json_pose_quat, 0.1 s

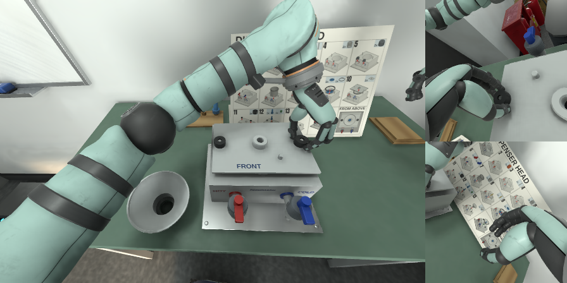R 530 -310 220, 0 0 -100, 91 42 0, 31, tips 13 17 104, 20 61 105, 6 61 105. L 504 -132 134, -1 0 -100, 64 77 -1, 20, tips 13 -22 104, 21 -55 106, 5 -54 105. Base. Camera 260 11 388, 65 14 -75, 15 -99 -6
{"right": {"position": [0.530, -0.310, 0.220], "rotation": [0.001, 0.538, 0.843, 0.001], "gripper": 0.031, "thumb": [0.013, 0.017, 0.104], "index": [0.020, 0.061, 0.105], "middle": [0.006, 0.061, 0.105]}, "left": {"position": [0.504, -0.132, 0.134], "rotation": [0.002, -0.342, -0.940, 0.003], "gripper": 0.020, "thumb": [0.013, -0.022, 0.104], "index": [0.021, -0.055, 0.106], "middle": [0.005, -0.054, 0.105]}, "base": [0.000, 0.000, 0.000]}

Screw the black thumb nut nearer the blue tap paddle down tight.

{"right": {"position": [0.530, -0.309, 0.221], "thumb": [0.013, 0.018, 0.104]}, "left": {"position": [0.504, -0.131, 0.134], "rotation": [0.000, -0.161, -0.987, -0.003], "gripper": 0.023, "thumb": [0.013, -0.021, 0.104], "index": [0.020, -0.057, 0.106], "middle": [0.005, -0.056, 0.105]}}
